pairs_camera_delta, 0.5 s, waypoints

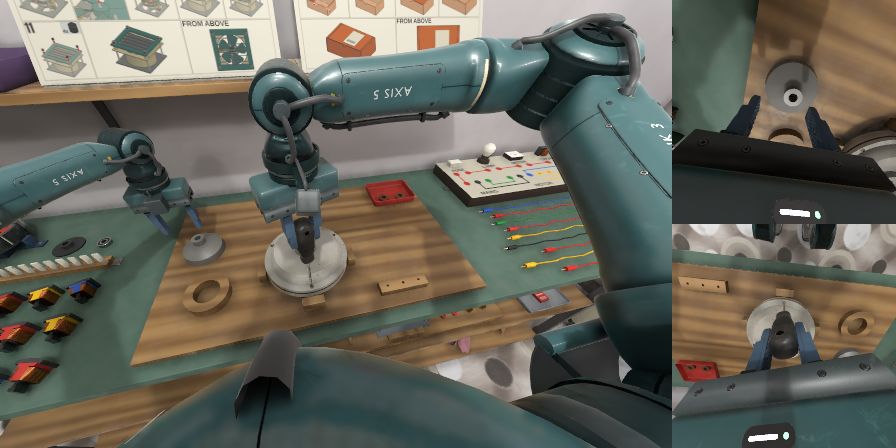R -54 19 377, 0 72 69, -85 37 -37, 31. L -388 4 563, 0 71 71, 95 -21 22, 64. Base. Camera 517, 0 -71 -70

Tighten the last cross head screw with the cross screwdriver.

R: position x=+0 y=+1 z=+2 rotation rx=+0.2 ry=+15.1 rz=+15.0 grip=-9 | L: position x=+0 y=+0 z=+0
